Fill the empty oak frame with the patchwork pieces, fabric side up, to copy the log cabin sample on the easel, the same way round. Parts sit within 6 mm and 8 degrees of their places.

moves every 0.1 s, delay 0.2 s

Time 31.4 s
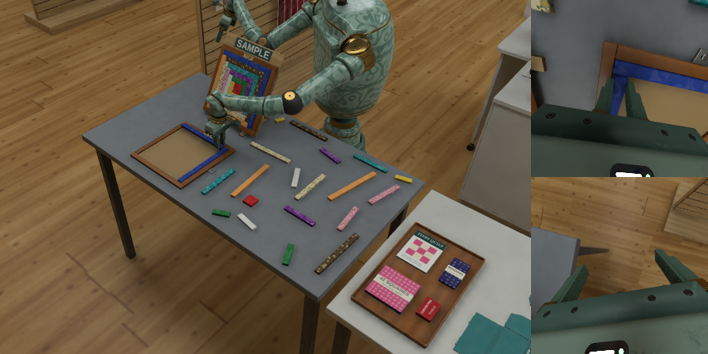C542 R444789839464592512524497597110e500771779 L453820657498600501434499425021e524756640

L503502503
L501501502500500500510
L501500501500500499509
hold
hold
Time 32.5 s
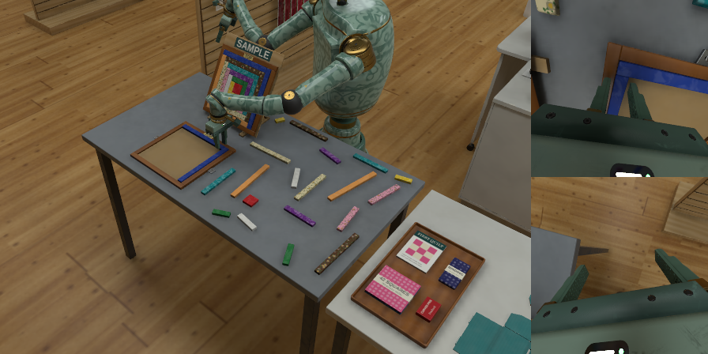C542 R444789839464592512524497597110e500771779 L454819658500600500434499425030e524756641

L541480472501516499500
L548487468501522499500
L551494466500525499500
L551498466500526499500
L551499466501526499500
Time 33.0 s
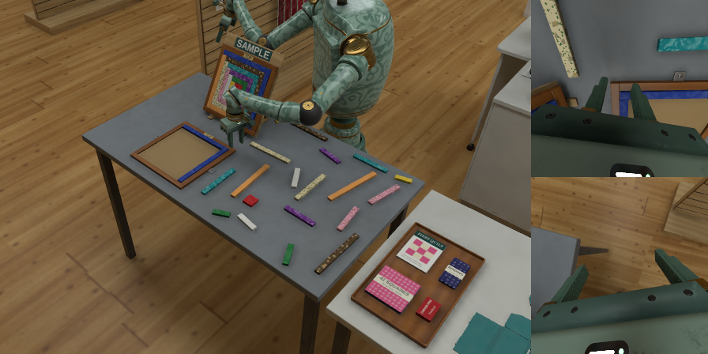C542 R444789839464592512524497597110e500771779 L473809645498600500416498446039e539754620

L552500465501526499500
L552500465500525499500
L552500465500525499500
L552499466500526499500
L552499466500526499500
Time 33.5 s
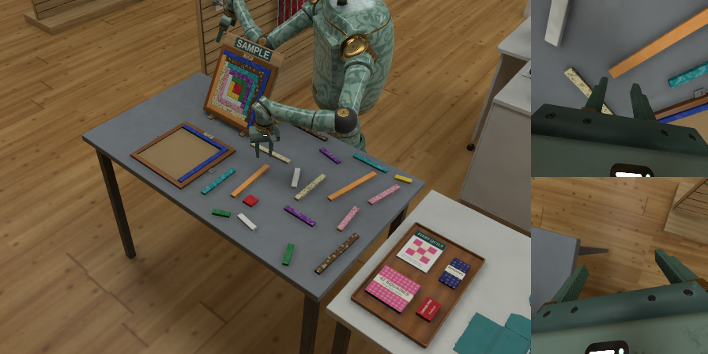C542 R444789839464592512524497597110e500771779 L503809624498600500400498497039e573747600

L551499465500526499500
L551500465500525499500
L551499466500525499500
L551499466501526500500
L551500466501526500500e535462509
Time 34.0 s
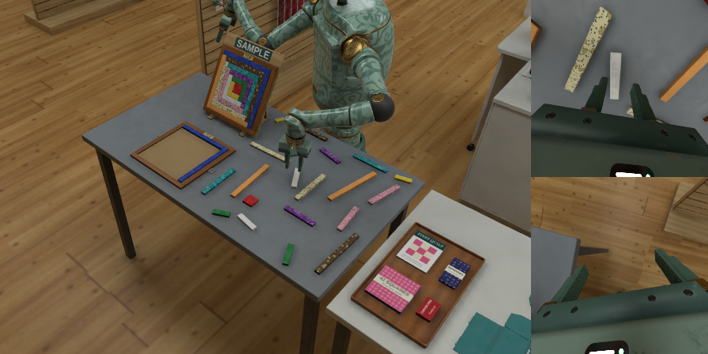C542 R444789839464592512524497597110e500771779 L529809607499600500408499540039e594733597

L551502466500525500500
L547505469500523500500
L541508473500519499500
L528510481500511499500
L516510490500505500500
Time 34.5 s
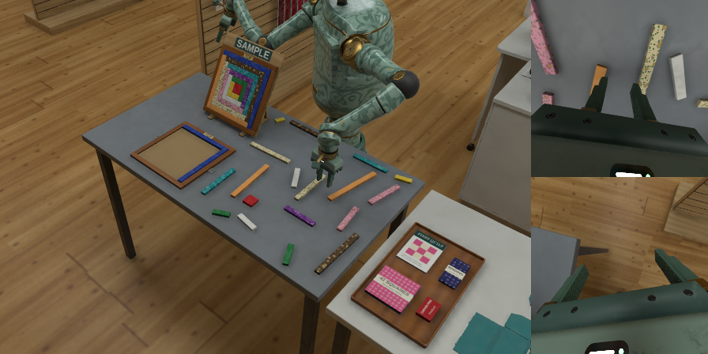C542 R444789839464592512524497597110e500771779 L557812588499600500437499578039e613712602

L507506496
hold
hold
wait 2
L500505500
L500510500
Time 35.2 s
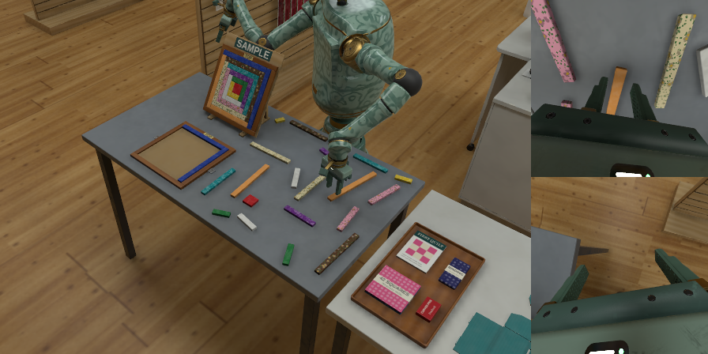C542 R444789839464592512524497597110e500771779 L561815585499600500441499581039e614712602

L500514500
L500515501
L500513501
L500510500
L500506500
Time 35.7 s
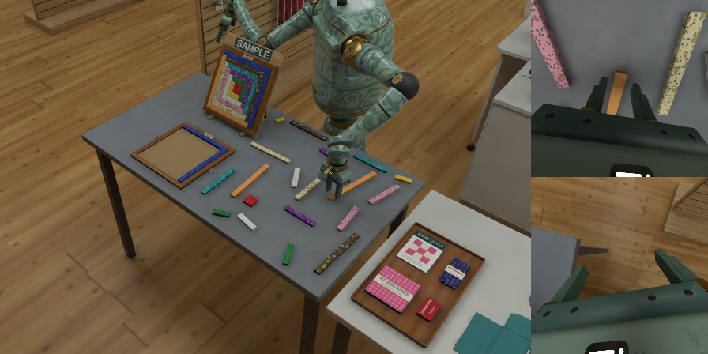C542 R444789839464592512524497597110e500771779 L561820585499600501441499581039e611715601

hold
L501500500
L501500500500500500473
hold
hold
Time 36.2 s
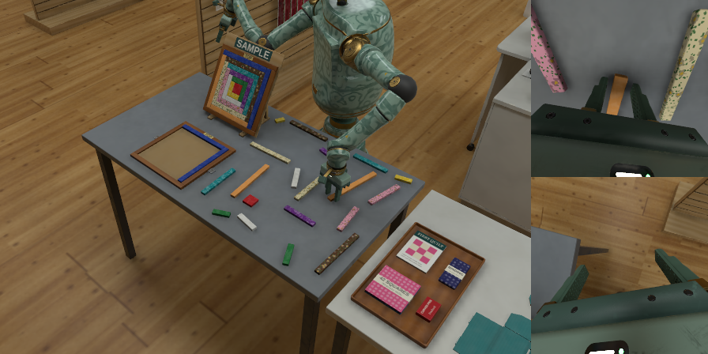C542 R444789839464592512524497597110e500771779 L561823585499600500441499581039e610717600

hold
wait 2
L500491500
L499482501500498500500
L492473504500491500500
L482468507500482500500
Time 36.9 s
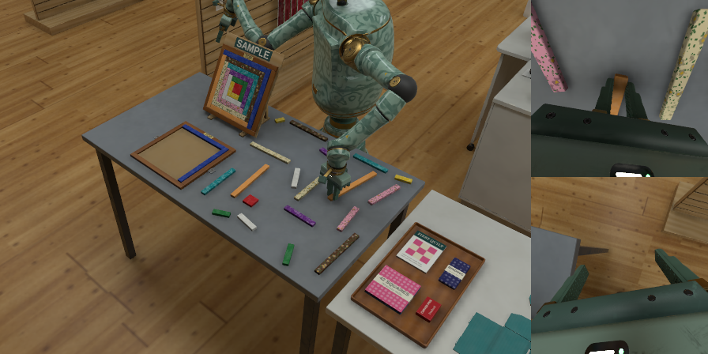C542 R444789839464592512524497597110e500771779 L561822585499600500441499581021e611716601

L471471510500472500500
L464477512500465500500
L460484514500462500500
L458488515500462500500
L457492515500462500500
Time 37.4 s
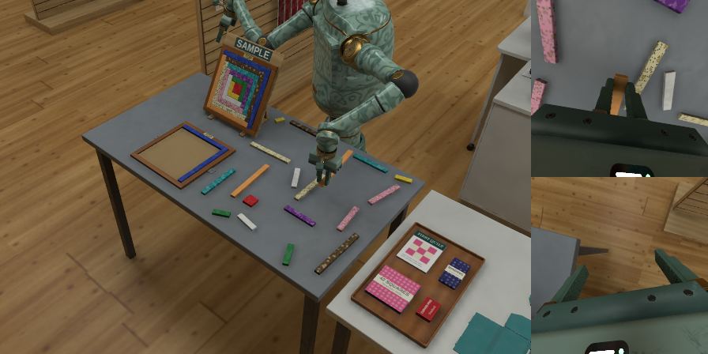C542 R444789839464592512524497597110e500771779 L549807589499600500414499550021e610713601

L456494515500461500500
L456496515500461500500
L456498515500461500500e466537498
L459500514500463500500
L463499513500467501500
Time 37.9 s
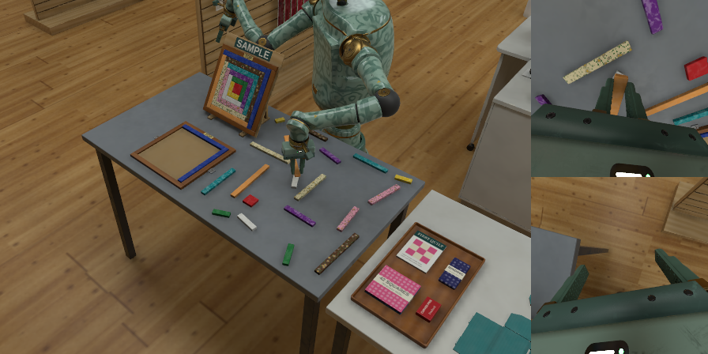C542 R444789839464592512524497597110e500771779 L526803597500600500402500479021e596730597

L472500511500478501500
L481499508500489500500
L491499504500496500500
hold
hold
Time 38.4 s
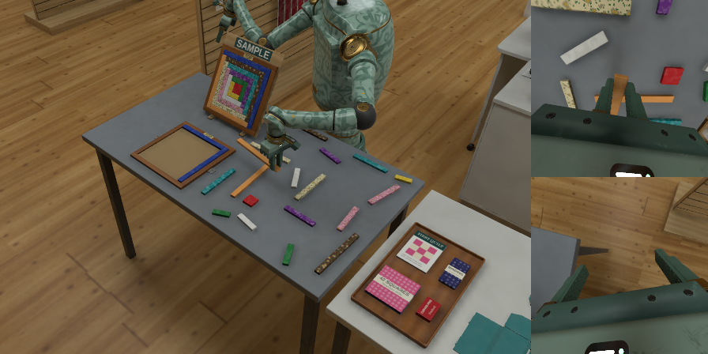C542 R444789839464592512524497597110e500771779 L508803603500600500424500435021e580742598

hold
L500500500 B500500499
B500503493
B500507482
B500513470
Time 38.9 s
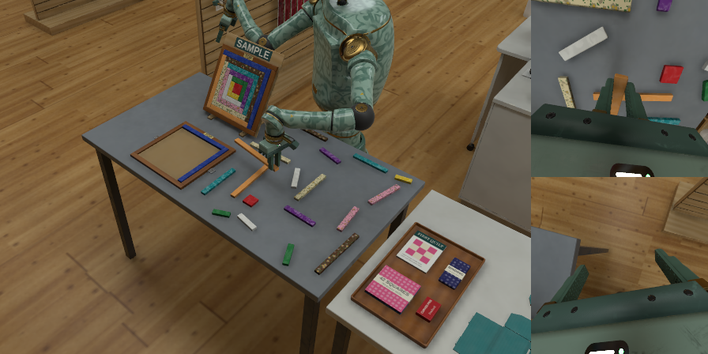C542 R444789839464592512524497597110e500771779 L507803604500600500424500435021e579743598

B500518458
B500522447
B500525438
B501528431
B501531428
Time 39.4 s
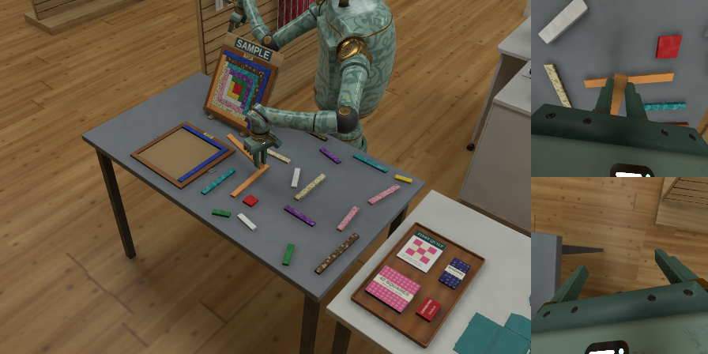C542 R460789850465592516536497593110e508771783 L492803608500600500416500445021e563743593

B501532425
B501531426
B501530428
B501528433
B501525440
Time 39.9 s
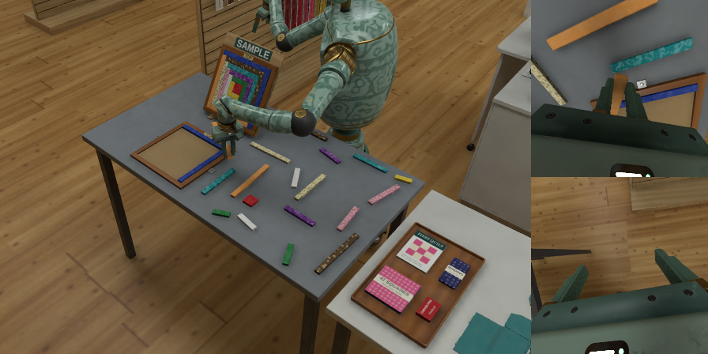C542 R497789865471592525560497580110e525771787 L462803624500600500405500470021e526743590

B500521449
B500517460
B500512472
B500506485
hold
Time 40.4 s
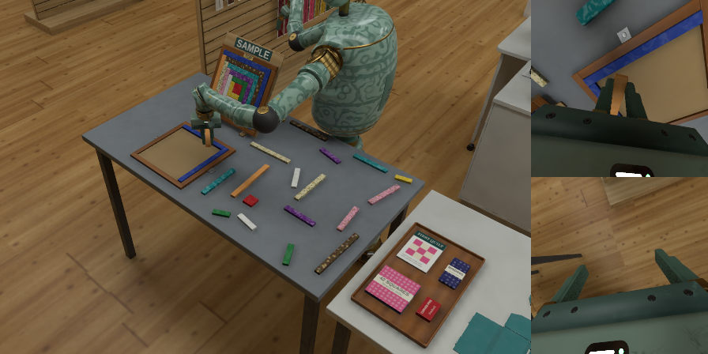C542 R530789869477592531576497564110e540771788 L442803642500600500400500492021e496743596

hold
hold
hold
L496500506500498500500
L491499512500493500500
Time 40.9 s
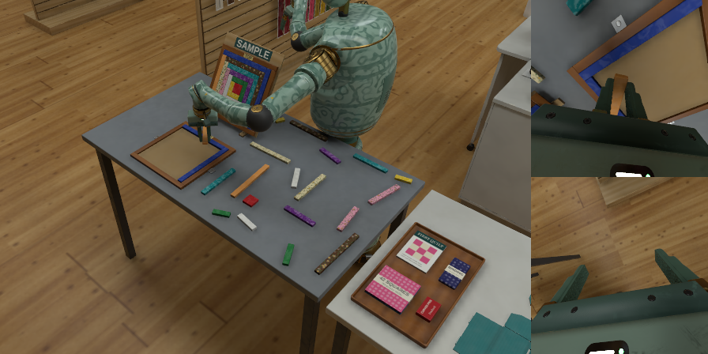C542 R532789870478592531578497563110e541771788 L440803644500600500400500494021e495743596

L488499517500483500500
L486500520500473501500
L484501522500466501500
L483501522501463501500
L483501523501462501500
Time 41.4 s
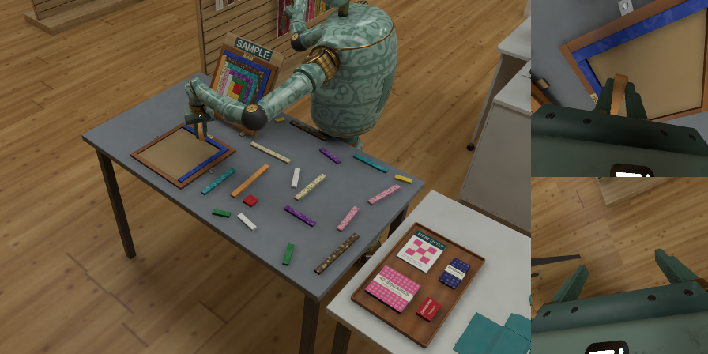C542 R532789870478592531578497563110e541771788 L434803652500600500407500462021e488747605

L484501524500462501500
L484502524500462501500
L483503523501462501500
L483503523501462501500
L484504523500462501500
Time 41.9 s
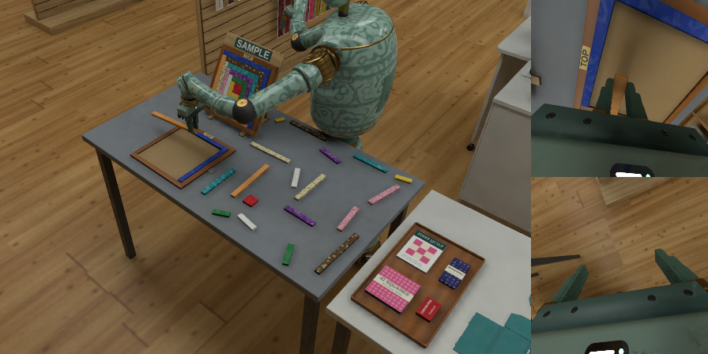C542 R532789870478592531578497563110e541771788 L425804665499600500456500410021e480749619

L484505523500462501500
L484506523500462501500
L484507522501462502500
L484509521500462502500
L486511519500464501500
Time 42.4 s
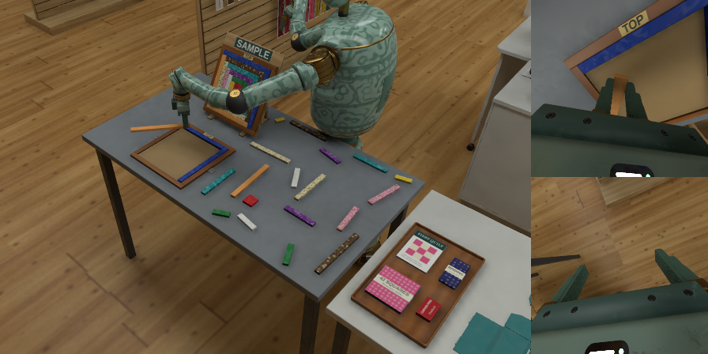C542 R532789870478592531578497563110e541771788 L416807676499600500521500402021e475749633

L488512516500469501500
L492512511500479501500
L496511506500489501500
L498507502500495501500
hold
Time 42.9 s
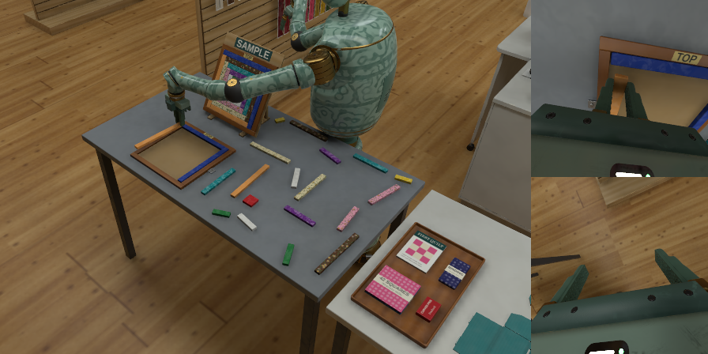C542 R532789870478592531578497563110e541771788 L409814686499600499574500432021e473750652

hold
hold
L501506500
L501512501
L501511501
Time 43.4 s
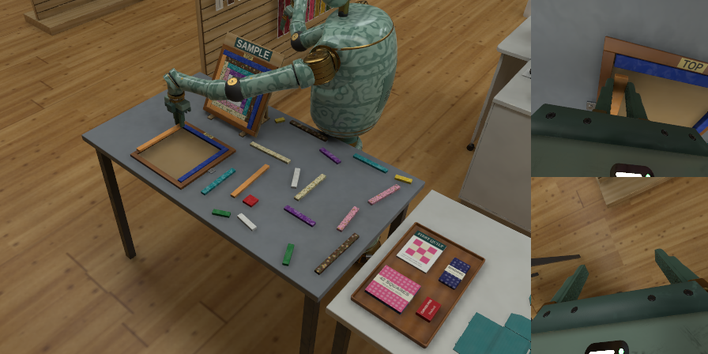C542 R532789870478592531577497563110e541771788 L409816686498600499575501434021e473750653

L500505500
L502501501
L503500503
L502502502501500500500
L501504502
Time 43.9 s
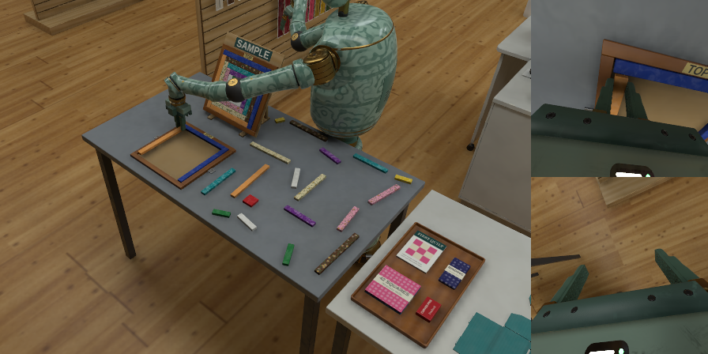C542 R532789870478592531577497563110e541771788 L409820687498600499575501434021e473752654

L498504503501500499500
L496502504501501499500
hold
L499500500500500500510
L500500500500501500509
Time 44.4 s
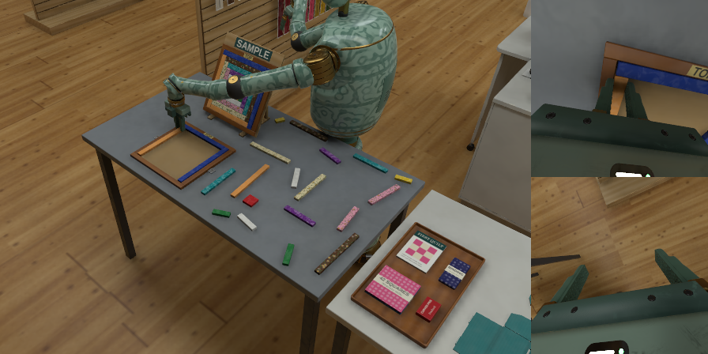C542 R532789870478592531578497563110e541771788 L408821688500600500575501434021e474752659

hold
L500499500
hold
hold
hold
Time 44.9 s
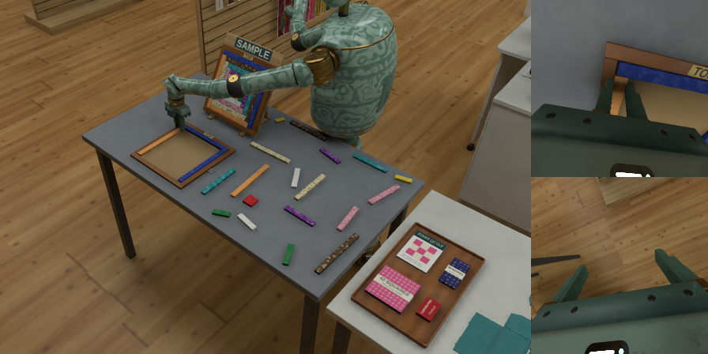C542 R532789870478592531577497563110e541771788 L408821688500600500575500434023e474751660

hold
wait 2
L501492499
L502484496500501501500
L509478485501509500500
L518476472501518499509
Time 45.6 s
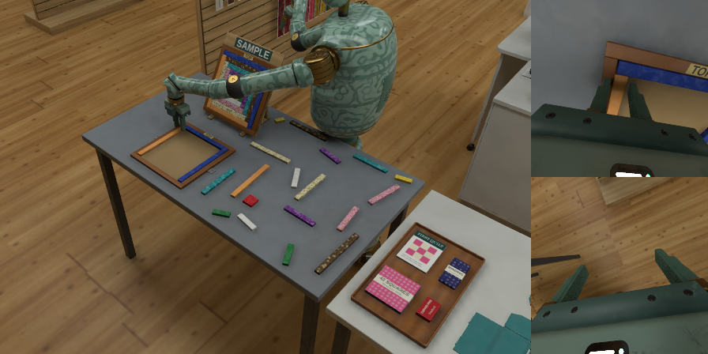C542 R532790870478592531577497563110e541771788 L408819688499600500575501433030e473751659

L524480463500527500500
L526488460500534500500e512496441
L527494459500538499500
L527497459500539498500
L526499459500539498500
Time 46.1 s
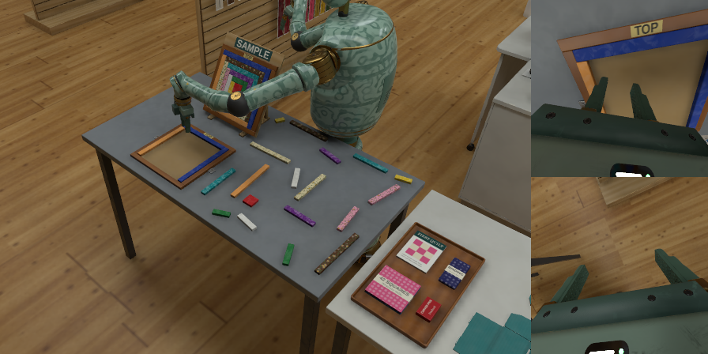C542 R532789870478592531577497563110e541771788 L420809669498600501530501405039e478750623

L526500459500539499500
L527500459500539499500
L527499459500538499500
L526499459500538499500
L526500458500539499500
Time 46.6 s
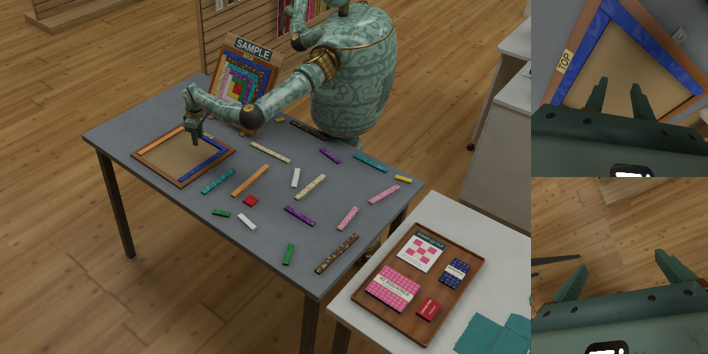C542 R532789870478592531577497563110e541771788 L433809649499600501465501406039e488747605

L527500459500539499500
L526499460500538500500
L526499459500538500500
L526500459500538500500
L526500459500538500500
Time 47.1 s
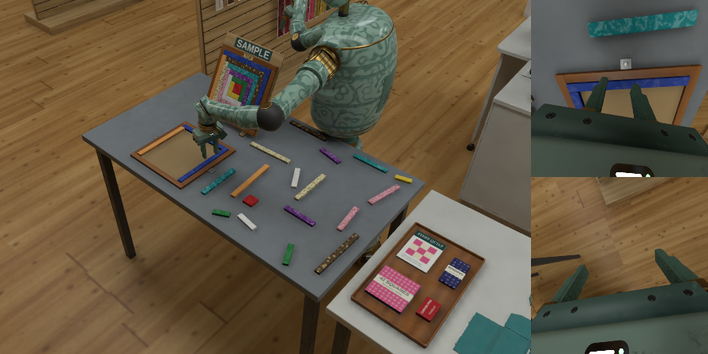C542 R532789870478592531577497563110e541771788 L447809626499600501411500454039e503735588

L527499459500539500500
L527500460500539500500
L526502460500538500500e524478493
L525505461500536500500
L523507465500532500500
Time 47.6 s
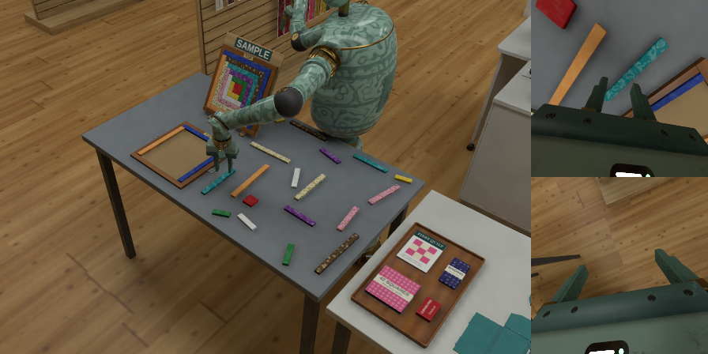C542 R532789870478592531577497563110e541771788 L462810604499600501403499525039e517716580

L517509474499521500500
L510510483499509500500
L505507492
hold
L501500500500500499500
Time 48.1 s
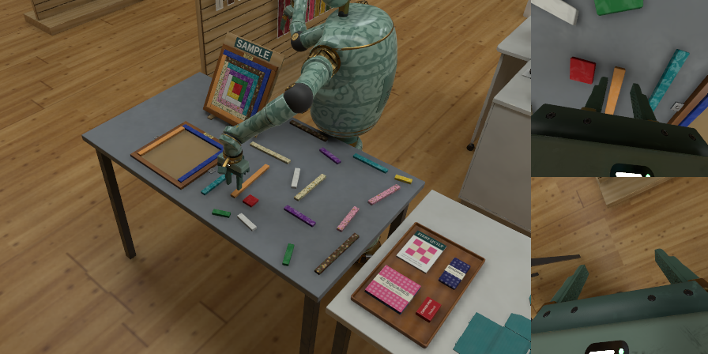C542 R532789870478592531577497563110e541771788 L471815590499600501420499560039e525711578

hold
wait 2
L500499500
L500501500
L500506500
L500512500
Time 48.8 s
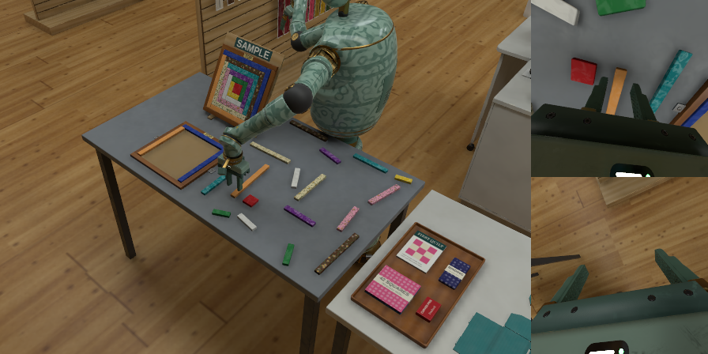C542 R532789870478592531577497563110e541771788 L471815590500600501420499560039e524712578

L501515500
L500514500
L500511500
L501508500
L501504500
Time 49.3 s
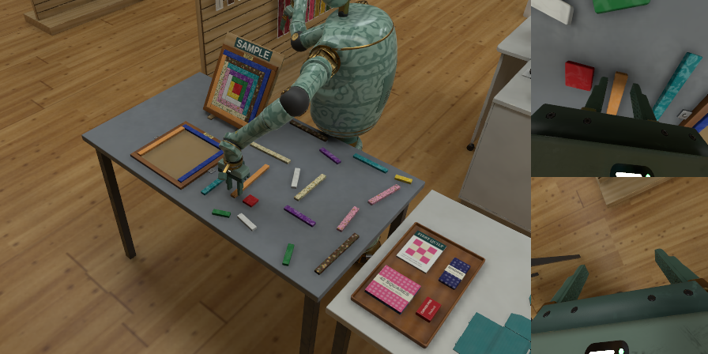C542 R532789870478592531577497563110e541771788 L471822590500600501420499560039e521716579

L500502500
hold
hold
L500499500500500501473
hold
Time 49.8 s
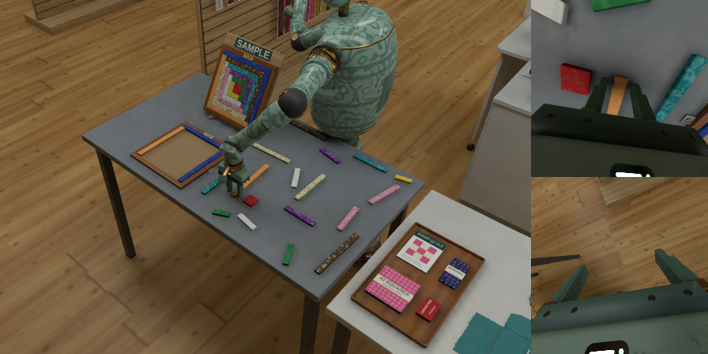C542 R532789870478592531577497563110e541771788 L471824590500600501420499560039e521716579

hold
hold
hold
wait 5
L500492500
L498483501500499500500
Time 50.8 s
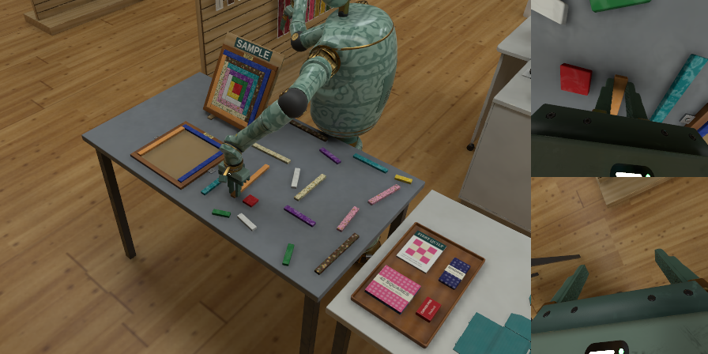C542 R532789870478592531577497563110e541771788 L471823590499600501420499560021e521716579

L491476504500494500500
L481473508500487499500
L469477513501477499500
L459484517501468500500
L454491518501465500500
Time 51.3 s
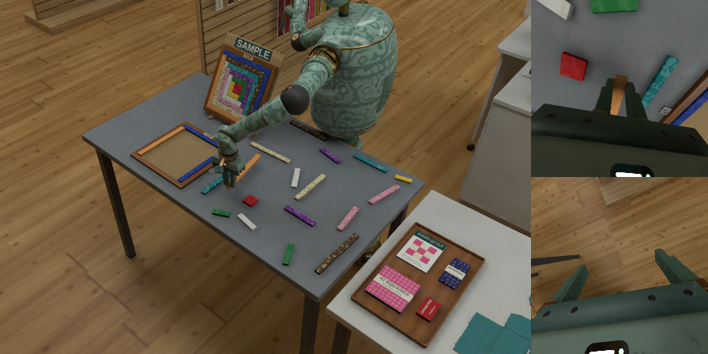C542 R532789870478592531578497563110e541771788 L465813592499600500412499548021e522713579

L453495519501464500500
L453498520500464500500
L453500520500463501500
L453503520501463501500
L453505519501464501500e464531532
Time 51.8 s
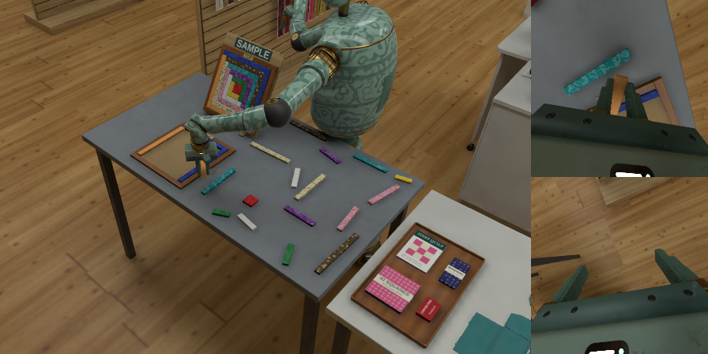C542 R532789870478592531578497563110e541771788 L440809602500600502402500482021e508729584

L456508518500466501500
L461509516499470502500
L473510511499480502500
L485510506499491502500
L493506502500497501500
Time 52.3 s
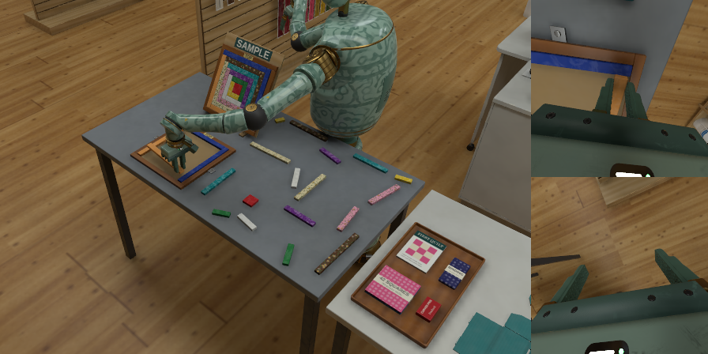C542 R532789870478592531578497563110e541771788 L416813612498600503432501427021e488746604

hold
hold
hold
L501507499
L501513498
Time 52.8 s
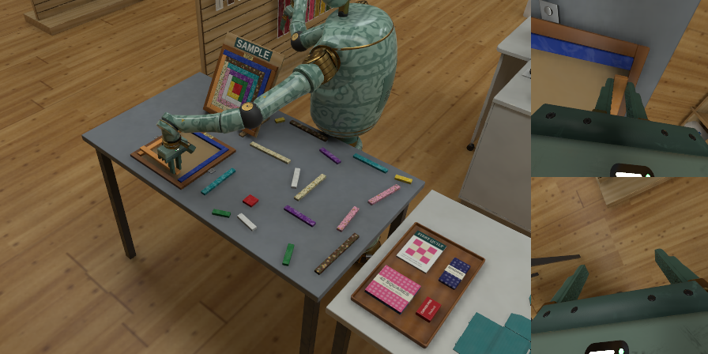C542 R532789870478592531577497563110e541771788 L414815613497600503434500425021e487747607

L501510499
L501505499
L502502499
L502500498
L502501498499499499500
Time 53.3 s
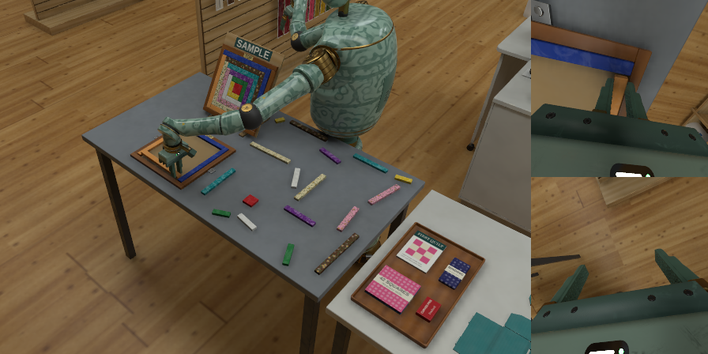C542 R532789870478592531577497563110e541771788 L414820612497600503434500425021e487749608

L501503499498499498500
L498504497498500498500
L496503496498500499500
hold
L499501499499500500510
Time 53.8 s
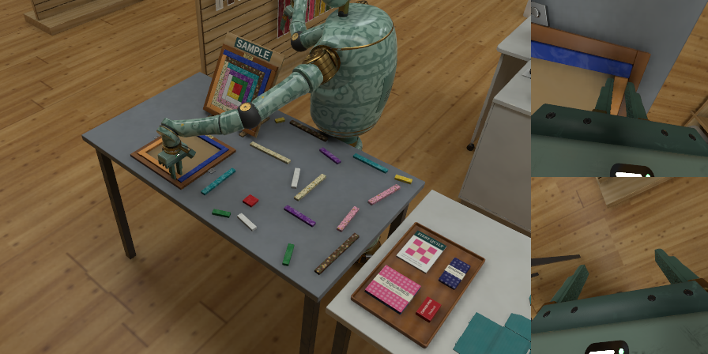C542 R532789870478592531578497563110e541771788 L414821611500600500435500424021e484750611

L499500499500500500509
hold
hold
hold
hold
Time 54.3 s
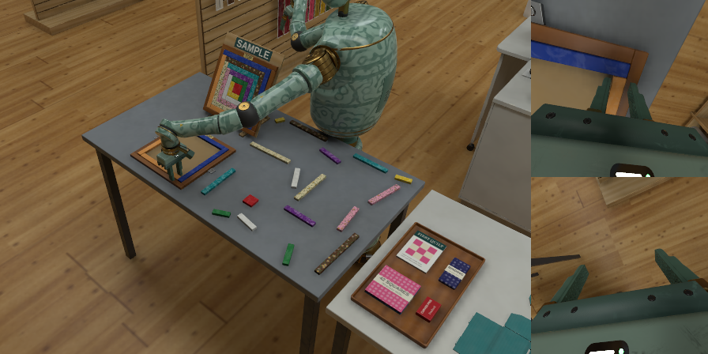C542 R532789869478592531577497563110e541771788 L413822611500600500435500424030e484750612

L500500500
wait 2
L501492500
L504484497500499500500
L515477486499497500500
L528474475499495500509
